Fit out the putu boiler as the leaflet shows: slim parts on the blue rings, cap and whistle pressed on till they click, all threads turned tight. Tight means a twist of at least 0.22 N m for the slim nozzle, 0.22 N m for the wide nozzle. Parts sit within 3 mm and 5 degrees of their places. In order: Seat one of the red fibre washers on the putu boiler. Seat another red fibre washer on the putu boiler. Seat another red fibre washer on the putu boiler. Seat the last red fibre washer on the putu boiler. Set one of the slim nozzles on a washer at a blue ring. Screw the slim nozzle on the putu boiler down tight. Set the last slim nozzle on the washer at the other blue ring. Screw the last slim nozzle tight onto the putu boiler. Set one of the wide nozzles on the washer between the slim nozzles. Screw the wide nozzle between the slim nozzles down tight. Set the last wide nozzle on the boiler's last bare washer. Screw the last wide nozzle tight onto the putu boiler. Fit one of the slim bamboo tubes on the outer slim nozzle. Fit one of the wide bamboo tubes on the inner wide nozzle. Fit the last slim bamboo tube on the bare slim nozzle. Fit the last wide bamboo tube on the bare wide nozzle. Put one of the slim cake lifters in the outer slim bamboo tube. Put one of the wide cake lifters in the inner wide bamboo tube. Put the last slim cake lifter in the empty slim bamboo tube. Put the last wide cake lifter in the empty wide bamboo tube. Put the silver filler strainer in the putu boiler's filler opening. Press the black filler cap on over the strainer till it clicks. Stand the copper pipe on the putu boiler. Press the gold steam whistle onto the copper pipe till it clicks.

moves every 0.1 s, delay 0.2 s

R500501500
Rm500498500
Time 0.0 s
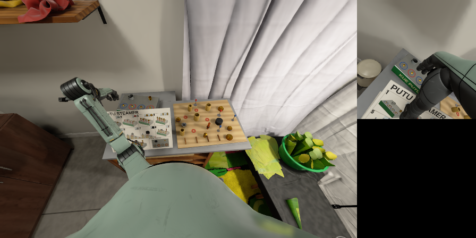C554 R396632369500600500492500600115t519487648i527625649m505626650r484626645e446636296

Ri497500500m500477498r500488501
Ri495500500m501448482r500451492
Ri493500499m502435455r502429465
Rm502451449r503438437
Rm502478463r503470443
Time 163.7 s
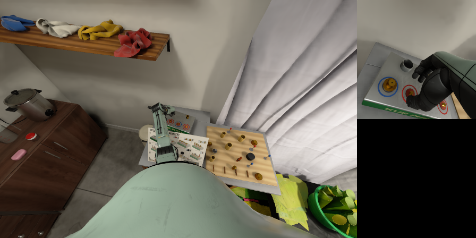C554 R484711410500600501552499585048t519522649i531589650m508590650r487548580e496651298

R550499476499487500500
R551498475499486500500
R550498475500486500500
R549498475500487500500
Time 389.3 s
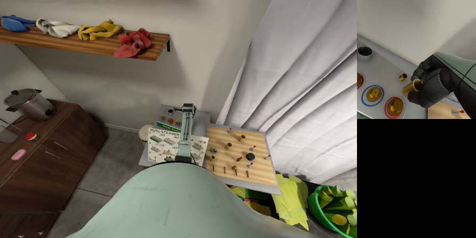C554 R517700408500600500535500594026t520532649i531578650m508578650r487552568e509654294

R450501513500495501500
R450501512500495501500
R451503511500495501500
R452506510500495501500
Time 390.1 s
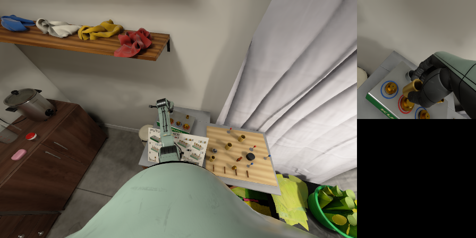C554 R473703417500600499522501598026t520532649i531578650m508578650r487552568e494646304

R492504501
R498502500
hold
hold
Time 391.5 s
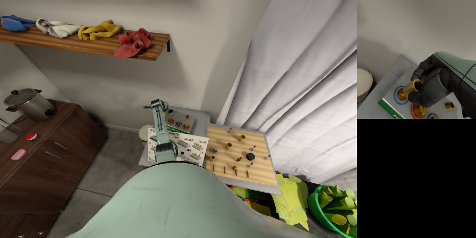C554 R466705419499600500520500598027t519532649i531577650m508578650r487552568e492645305

R501508500499500499500
R501507500
R501508500
R501510500
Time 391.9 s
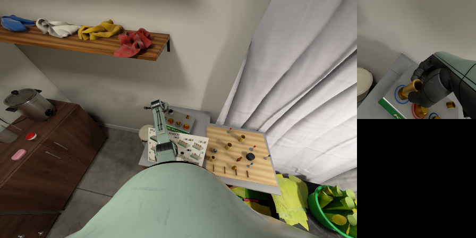C554 R466708419500600499520501598027t519532649i531577650m508578650r487552568e492645306

R502508500
R502505500
R502503500
hold
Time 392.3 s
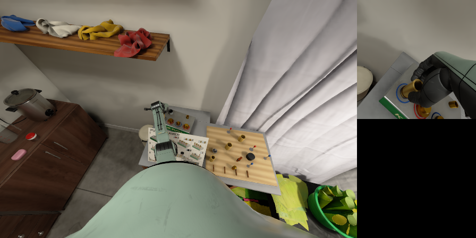C554 R466711419500600499520501598027t519532649i531577650m508578650r487552568e491644306

hold
Rt500510498i499496499m500494498
R501502500500501500500t500499500i500499500m500499500
Ri500501500m500501500
R502502499500501501500i500501500
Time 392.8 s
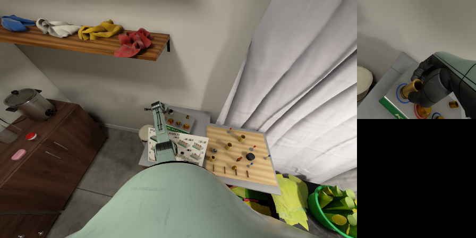C553 R466711419500600500520500598027t519532649i531577650m508578650r487552568e491644306

R502502499500502501500t500500499i500502500m500501500
R502500500t500499500m500501500
R501494500t500495500i500505500m500505500r500500501
R503487500t501493500i500509500m500509499r500498505
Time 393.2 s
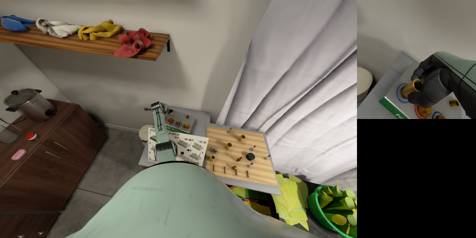C554 R467712419500600500522500598031t518530649i531580650m508580651r487552568e491645306

R509480497t501492500i500511500m500511499r500497508
R517477494t501492500i500510500m500510500r500497508
R528484490m500506500r500499506
R537493487r500500504
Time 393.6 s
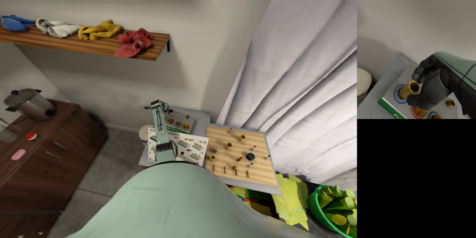C554 R469704418500600500522500598048t519522649i531589650m508590650r487549574e494647303

R546501484r500500503
R550503482
R552504481
R552505481
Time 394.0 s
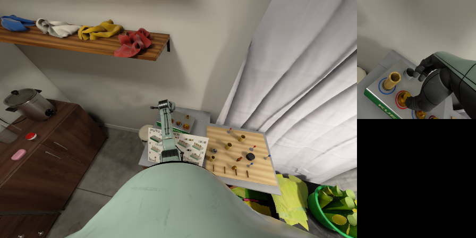C554 R486701411500600500522500598056t519518649i531594650m508594650r487549579e502653295

R552505480499499499500
R552504480
R551505480
R551505479
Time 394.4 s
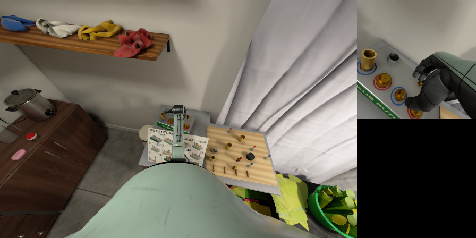C554 R509702403500600500521500598057t520518649i531594650m508594650r487549580e510657287

R551504479500500500500
R551505479
R551505479
R550505479
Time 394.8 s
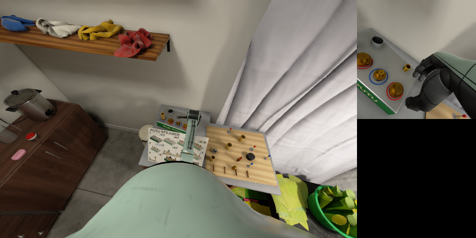C554 R528703395500600500521500598057t520518649i531594650m508594650r487549580e515660281

R550505478
R551505477
R550505478
R550505478499499500500
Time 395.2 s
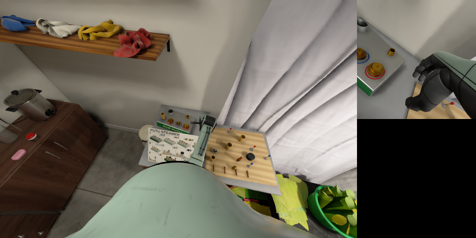C554 R553705383500600500521500598057t520518649i531594650m508594650r487549580e523661275

R550506477
R550508477
R548514478
R546520478
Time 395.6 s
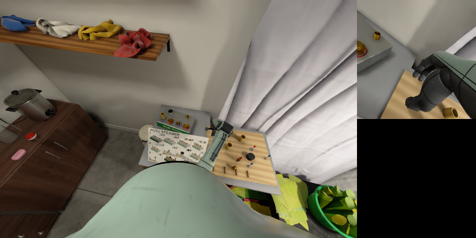C554 R575707373499600500520500598057t520518649i531594650m508594650r487549580e530659274

R545524479
R542526481
R536525484500500499500
R530521486
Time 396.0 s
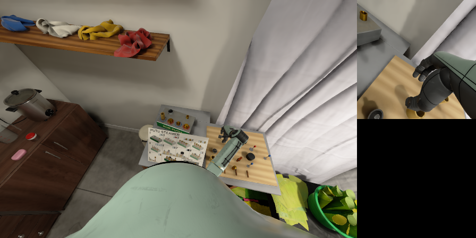C554 R595715363499600500520500598057t520518649i531594650m508594650r487549580e539657274

R522515490
R514511495
R508507498
hold
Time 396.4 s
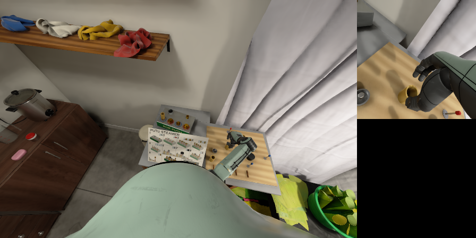C554 R606722357500600500520500598057t520518649i531594650m508594650r487549580e545655274

hold
hold
hold
hold
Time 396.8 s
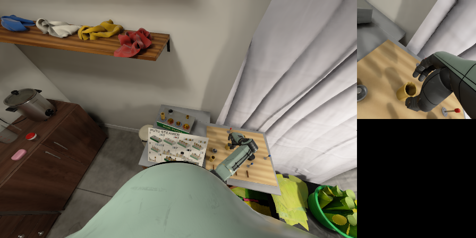C554 R607723357500600500520500598057t520518649i531594650m508594650r487549580e545655274

R502504502
hold
R502504502
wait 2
R502510501
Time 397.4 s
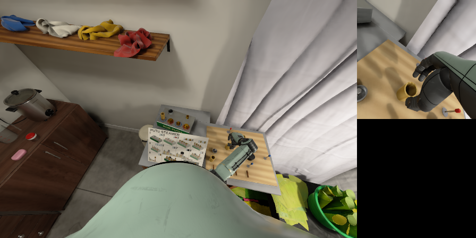C554 R607723357500600500520500598057t520518649i531594650m508594650r487549580e545654274

R502518501
R502521502
R503520502
R503516501
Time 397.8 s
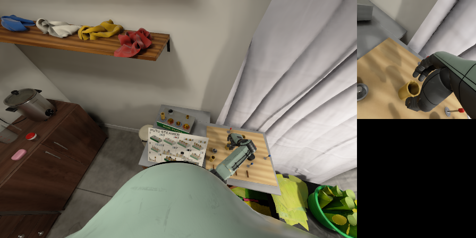C554 R607728357500600500520500598057t520518649i531594650m508594650r487549580e546654275

R503512501
hold
hold
hold
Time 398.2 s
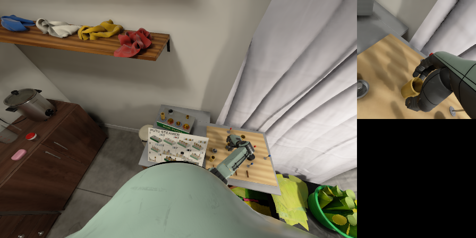C554 R607732357500600500520500598057t520518649i531594650m508594650r487549580e547653276

hold
Rt500504500i500497500m500497500
Rt500506500i500495500m500495500
Rm500495500
Rt500505500i500495500m500495500
Rt500505500i500495500m500495500
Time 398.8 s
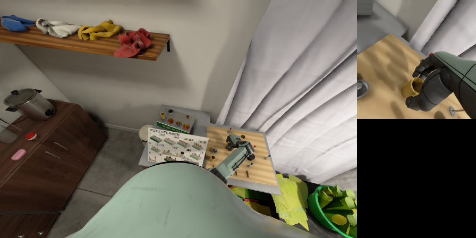C554 R607732357500600500520500598051t520521649i531591650m508591650r487549580e547653276

Rt500505500i500495500m500495500
Rt500505500i500495500m500495500
Rt500503499i499499500m500499500
Rt500511497i499496499m500496498r500500498
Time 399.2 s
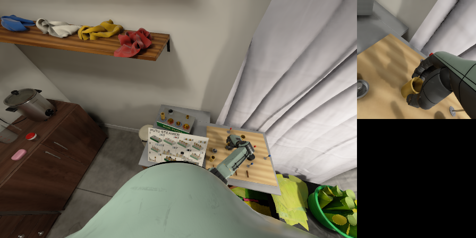C554 R607732357500600500520500598040t520526649i531585650m508585650r487549580e547653276

Rt501518495i499493498m500493497r500500496
R502501502t501520495i499491498m500491497
R502494502i499490498r500500496
R498486503r500500497
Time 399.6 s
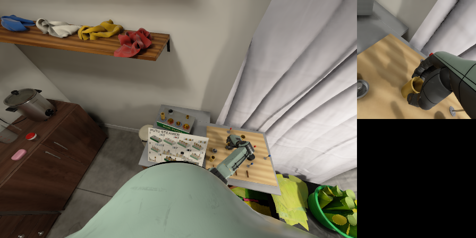C554 R607732357500600500520500598038t520528648i531585650m508585649r487549576e547653276

R492481506r500500497
R483478510m500491497r500501497
R474476516500499501500
R467476519r500501497
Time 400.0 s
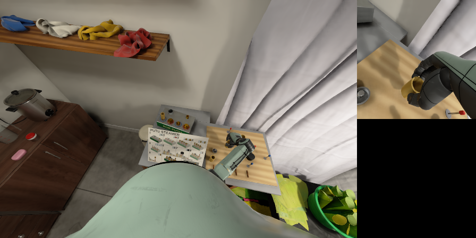C553 R603722360501600500520500598037t520528648i531585650m508585649r487549573e542656274

R464475520
R461478521r500501497
R459482522
R457488523
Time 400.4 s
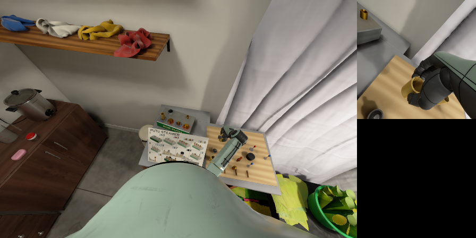C554 R586710368500600500519500598037t520528648i531585650m508585649r487550569e533659274

R457492524t502518496r500501499
R456494523
R455494522
R455495522
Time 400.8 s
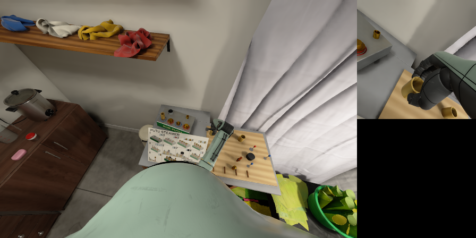C554 R566705378500600500519500598037t520528648i531585650m508585649r487551568e526660275

R455495522
R454495522
R454495522
R454497522
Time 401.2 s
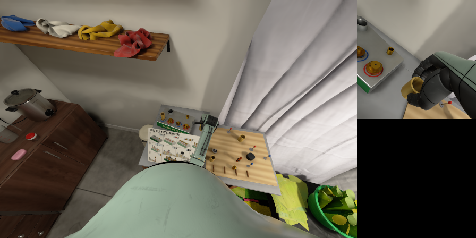C554 R545702387500600500519500598037t520528648i531585650m508585649r487551568e520660278

R454498522
R454499521
R453500520
R453501520
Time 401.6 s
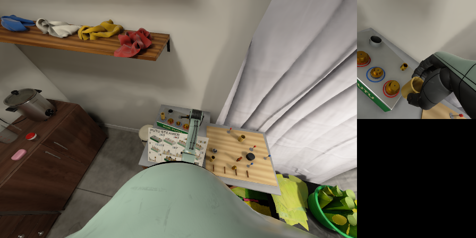C554 R523700396500600500519500598037t520528648i531585650m508585649r487551568e514659283

R453502520
R454504519
R456507518
R461509516
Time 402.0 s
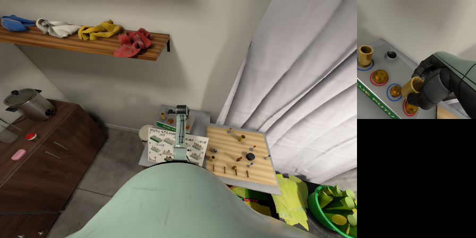C554 R502701405500600500519500598037t520528648i531585650m508585649r487551568e507656290

R468511513
R476509510
R484507506
R492504503
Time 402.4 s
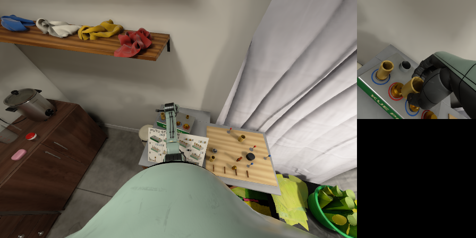C554 R487705411500600500519500598037t520528648i531585650m508585649r487551568e501653296

R498502501
hold
hold
hold
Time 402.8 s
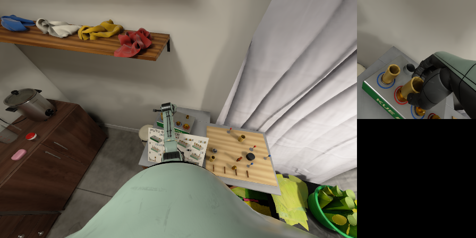C554 R484706412500600500519500598037t520528648i531585650m508585649r487551568e500652296

hold
hold
R502500499
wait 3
R501505501
R501507501
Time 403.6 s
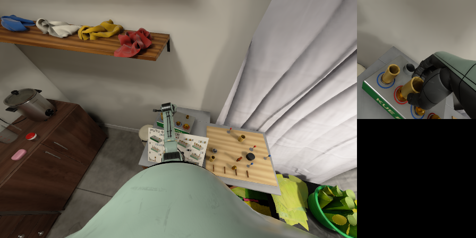C554 R484705411500600500519500598037t520528648i531585650m508585649r487551568e500652296

R502508501
R502508500
R501509500
R501510500
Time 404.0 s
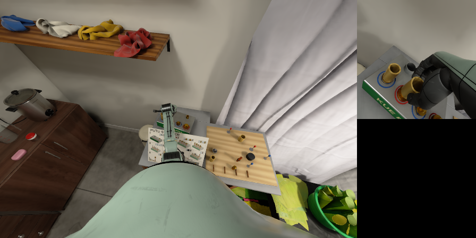C554 R484708412500600500519500598037t520528648i531585650m508585649r487551568e500652296

R501508500
R501506500
hold
R502502500
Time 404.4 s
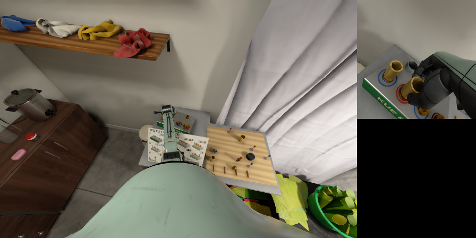C554 R484711412500600500519500598037t520528648i531585650m508585649r487551568e500652296

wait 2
Rt500513497i499492498m500493498
R501502500500501500500t500505499i500497499m500498499
R501502500500502500500t500499500i500501500m500501500
hold
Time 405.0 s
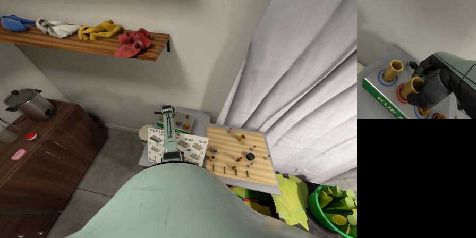C553 R484711412500600500519500598038t520528648i531584650m508584649r487551568e500652296

R501502500499501500500i500501500m500501500
R501501500t501500500i500501500m500501500
R501495500500501500500t500497500i500503500m500503500
R502488501t500493500i499507500m500507500r500499503
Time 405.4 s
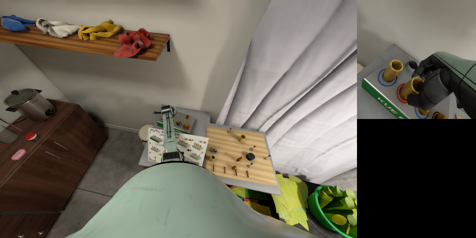C553 R484712412500600500521500598041t520526648i531586650m508586649r487551568e500652296

R505481501t500493500r500497507
R510478501t500496500i500504500m500504500r500497508
R520482502r500498508
R530489503r500500505
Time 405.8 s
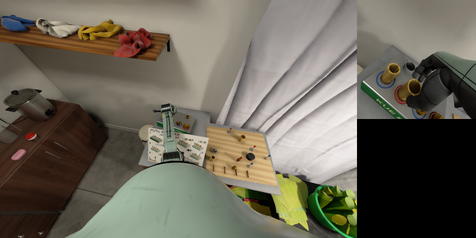C554 R485705412500600500522500598054t520520648i530593650m508593649r487549572e500652296

R541496504r500500504
R549500505
R553502504500499500500
R553502503500499500500
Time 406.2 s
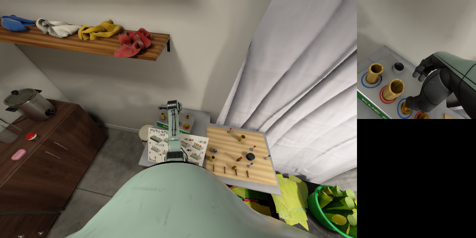C554 R500700413500600500522500598055t520519648i531593650m508593649r487548579e507652298

R553503501
R553503499
R553504496
R552504493
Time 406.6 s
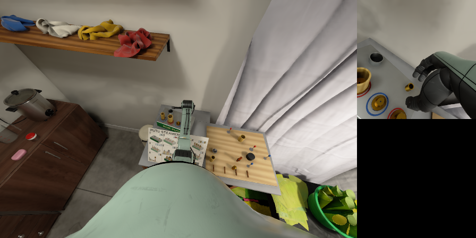C554 R523701414500600500521500598055t520520648i531593650m508593649r487548580e516650299

R551503489
R550503484
R546504477
R542504471
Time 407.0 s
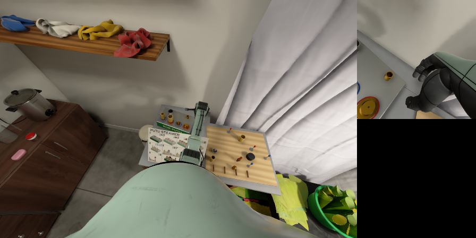C554 R545701410500600500521500598055t520520648i531593650m508593649r487548580e525650297

R536504465
R530505459499499500500
R523505455
R518505452
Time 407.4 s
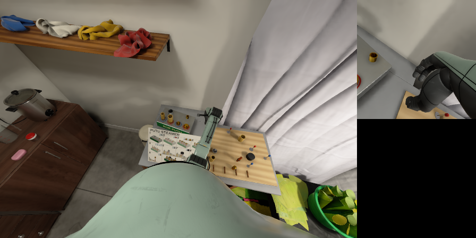C554 R561702398500600501521500598055t520520648i531593650m508593649r487548580e529653290

R513505450
R508505450
R504508450
R503512450
